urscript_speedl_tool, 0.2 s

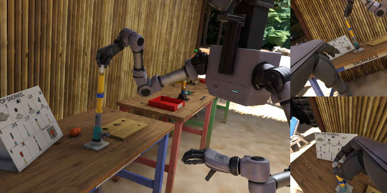R -191 167 1309, 0 76 -65, -98 12 14, 4, tips 14 32 124, 21 57 126, 5 45 62, -12 43 55, -28 40 50. L 252 466 939, -50 75 44, 75 62 -21, 96, tips 15 12 123, 26 -105 124, 5 -106 125, -16 -106 122, -40 -102 103. Base. Camera 587, 2 22 97, 99 -11 0

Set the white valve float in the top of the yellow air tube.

speedl(in_tool([-0.014, 0.007, 0.022, 0.08, 0.05, 0.06]), a=5) # right
rq_move(255) # right
set_thumb([0.000, 0.000, 0.000]) # right
set_index([0.000, 0.000, 0.000]) # right
set_middle([0.000, 0.000, 0.000]) # right
set_ring([0.000, 0.000, 0.000]) # right
set_little([0.000, 0.000, 0.000]) # right
speedl(in_tool([0.000, 0.000, 0.000, 0.00, 0.00, 0.00]), a=5) # left
rq_move(0) # left
set_thumb([0.000, 0.000, 0.000]) # left
set_index([0.000, 0.000, 0.000]) # left
set_middle([0.000, 0.000, 0.000]) # left
set_ring([0.000, 0.000, 0.000]) # left
set_little([0.000, 0.000, 0.000]) # left
set_base([0.000, 0.000, 0.00])
